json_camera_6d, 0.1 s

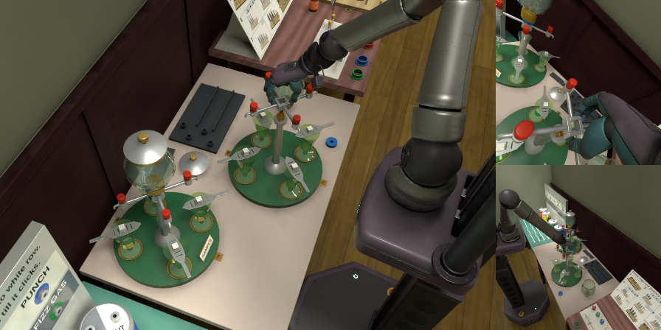R 97 -185 1386, -2 59 81, -98 -16 9, 32, tips 15 22 124, 24 70 126, 7 68 125, -10 43 56, -22 41 51. Base. Camera 1335, 2 -59 -81
{"arm": {"position": [0.097, -0.185, 1.386], "rotation": [-0.183, 0.791, -0.584, -0.983, -0.161, 0.090], "gripper": 0.032, "thumb": [0.015, 0.022, 0.124], "index": [0.024, 0.070, 0.126], "middle": [0.007, 0.068, 0.125], "ring": [-0.010, 0.043, 0.056], "little": [-0.022, 0.041, 0.051]}, "base": [0.000, 0.000, 0.000]}

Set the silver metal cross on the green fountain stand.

{"arm": {"position": [0.098, -0.179, 1.394], "rotation": [-0.175, 0.794, -0.582, -0.984, -0.158, 0.079], "gripper": 0.017, "thumb": [0.017, 0.039, 0.120], "index": [0.023, 0.060, 0.123], "middle": [0.006, 0.062, 0.123], "ring": [-0.010, 0.044, 0.055], "little": [-0.021, 0.041, 0.051]}, "base": [0.000, 0.000, 0.000]}
